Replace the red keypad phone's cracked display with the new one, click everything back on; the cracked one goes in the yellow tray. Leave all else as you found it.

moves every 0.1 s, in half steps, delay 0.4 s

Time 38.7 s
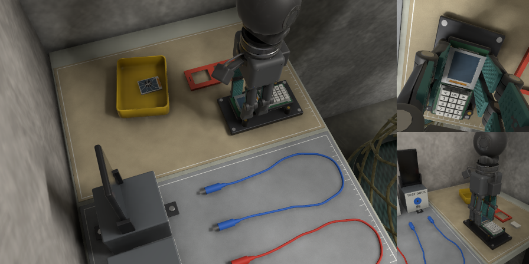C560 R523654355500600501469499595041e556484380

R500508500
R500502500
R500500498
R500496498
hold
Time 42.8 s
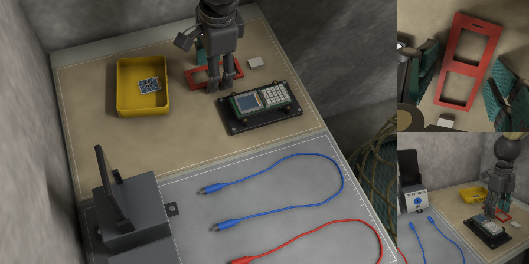C560 R508662377500600500470500595061e548494402

R506468496
R521450481
R538442464
R557456445
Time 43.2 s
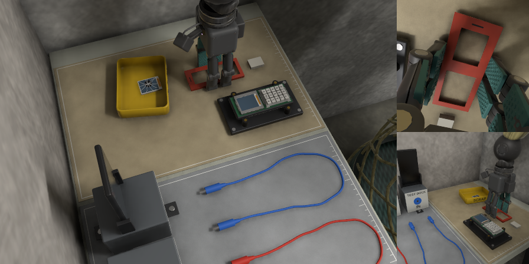C560 R508661377500600500470500595049e549492402

R571478432
R569496434
R561502443
R544506460
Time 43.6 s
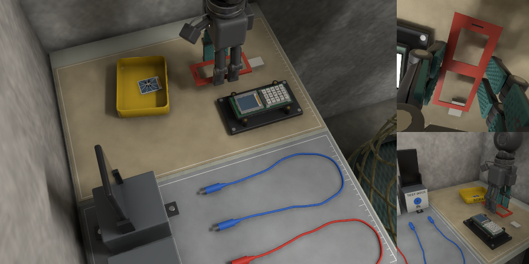C560 R513651372500600499470500595049e554482396

R527506477
R511504489
hold
hold
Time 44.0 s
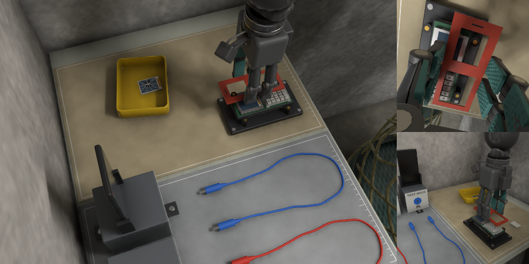C560 R528650359500600500470500595049e559478381

hold
R498506500
R498514500502498500500
R500518500
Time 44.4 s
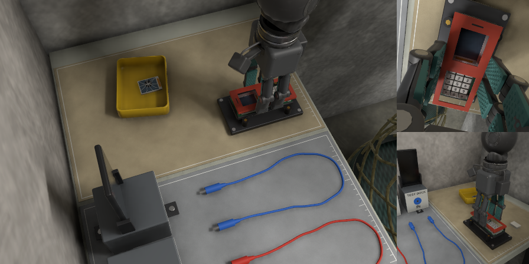C560 R530651357500600500470500595049e559479380

R500516500
R500516500
R500520500
R500528500
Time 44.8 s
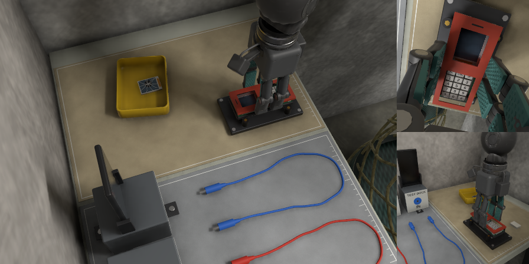C560 R529653357500600500469500595049e558481378

R500532500
R500534500
R500532500
hold
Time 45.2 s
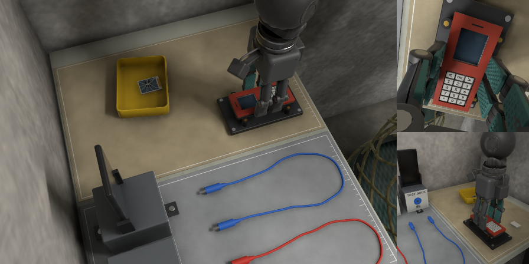C560 R529654357500600500469500595049e558482378

hold
R500524500
R500516500e492512504
R500510500e494506506
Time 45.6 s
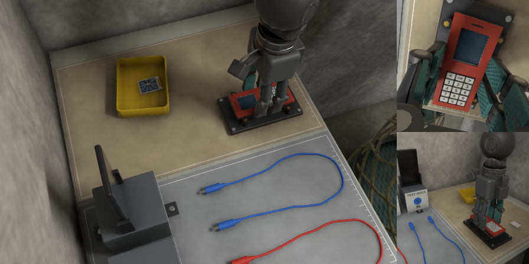C560 R529654357500600500469499595049e558482378

R500502500e498502504
R500500500e500500502
R500498498e500498504
Re498498502
R500496500
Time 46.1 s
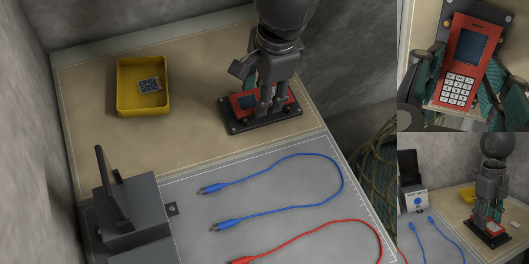C560 R529654357500600500469499595049e558482379

hold
hold
R500496500500500500512
hold
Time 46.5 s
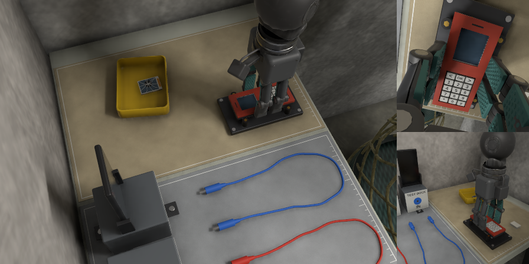C560 R529654357500600500469499595049e558482379

hold
hold
R500500500
R502484500
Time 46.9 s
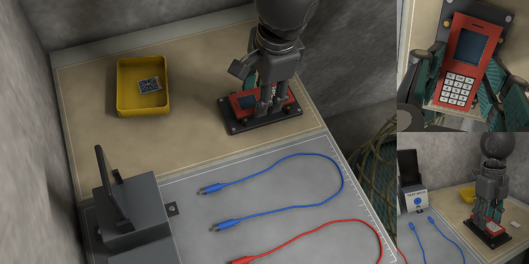C560 R529654357499600500469499595057e558481379

R504464500500500500524
R512436503
R522414507500500500538
R530410508
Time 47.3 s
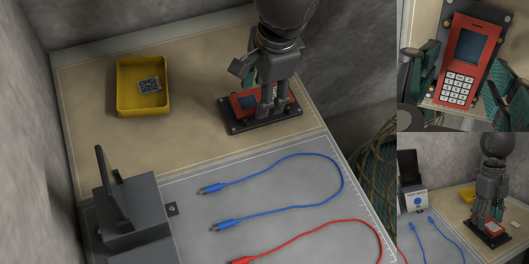C560 R529653357500600500469499595061e558480379

R535424510500500498515
R528448509
R518468505
R508486504
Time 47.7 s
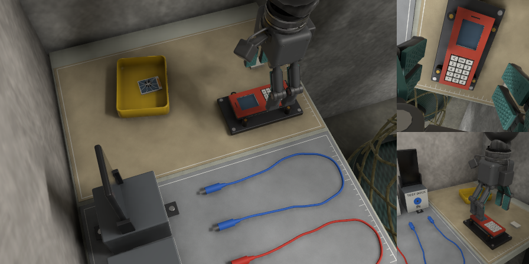C560 R533638357499600500469499595105e566465383

hold
hold
hold
hold
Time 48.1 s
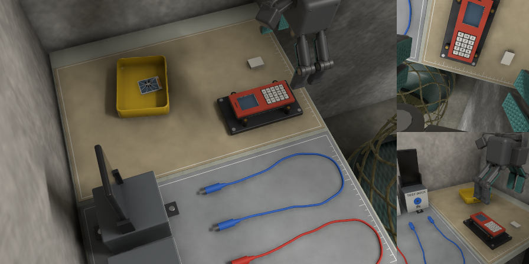C560 R538628359500600500469500595112e571458387

hold
hold
hold
hold
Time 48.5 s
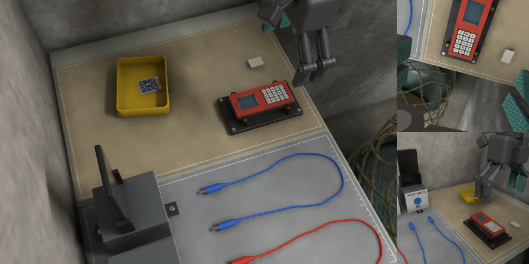C560 R538628359500600500469500595112e571458387

hold
hold
hold
hold
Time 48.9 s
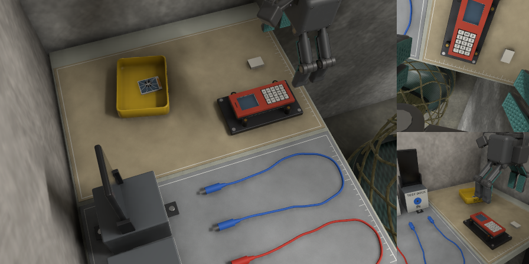C560 R538628359500600500469500595112e571458387

hold
hold
hold
hold
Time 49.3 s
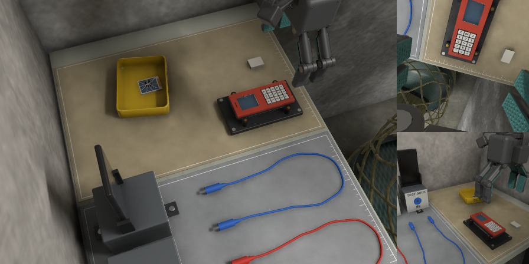C560 R538628359500600500469500595112e571458387

done
